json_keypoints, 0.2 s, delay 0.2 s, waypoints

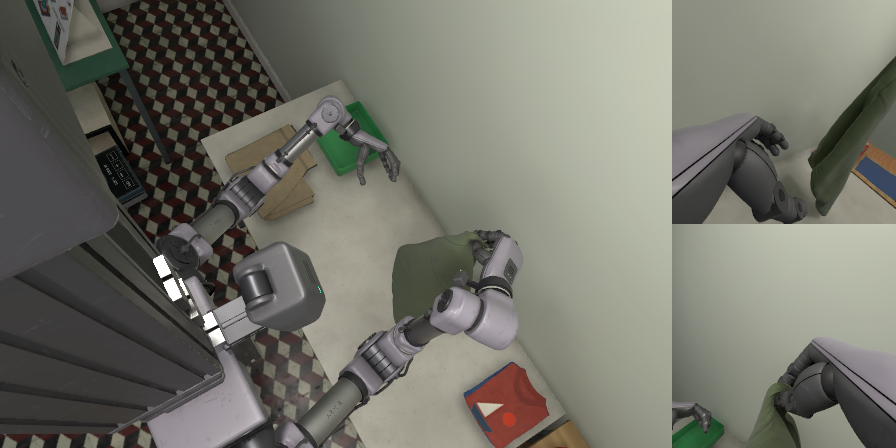R 614 -40 671, 14 67 -73, 93 15 32, 0, tips 13 41 125, 21 51 126, 5 51 126, -11 47 121, -28 48 109. L 607 273 401, -27 -78 -57, -93 36 -5, 68, tips 15 -6 124, 24 -88 126, 5 -88 125, -14 -88 121, -36 -87 110. Base. Camera 130 -190 1641, 23 30 -93, 87 -49 6
{"right": {"points": [596.8, -120.5, 758.5, 604.4, -41.9, 667.5, 623.1, -38.8, 674.0], "thumb": [13.3, 40.6, 124.7], "index": [20.7, 50.8, 125.8], "middle": [5.0, 50.8, 125.7], "ring": [-10.8, 47.2, 121.2], "little": [-28.3, 48.2, 109.1]}, "left": {"points": [639.4, 366.1, 468.7, 566.2, 288.5, 398.4, 647.8, 257.1, 402.7], "thumb": [14.9, -5.6, 124.2], "index": [24.3, -88.2, 125.5], "middle": [5.0, -87.9, 125.1], "ring": [-14.5, -88.3, 121.4], "little": [-36.4, -87.0, 109.7]}, "base": [0.0, 0.0, 0.000]}

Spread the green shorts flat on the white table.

{"right": {"points": [598.4, -120.7, 759.0, 600.5, -43.3, 666.8, 618.1, -36.9, 674.8], "thumb": [23.1, 87.8, 93.8], "index": [18.8, 21.6, 110.0], "middle": [5.0, 36.1, 117.3], "ring": [-10.8, 47.4, 121.5], "little": [-28.8, 48.7, 109.3]}, "left": {"points": [639.9, 365.9, 468.1, 566.5, 288.5, 397.8, 648.6, 256.8, 402.1], "thumb": [15.0, -4.7, 124.0], "index": [24.5, -87.8, 124.8], "middle": [5.0, -88.1, 125.7], "little": [-36.6, -88.2, 109.7]}, "base": [-0.3, 0.3, 0.000]}
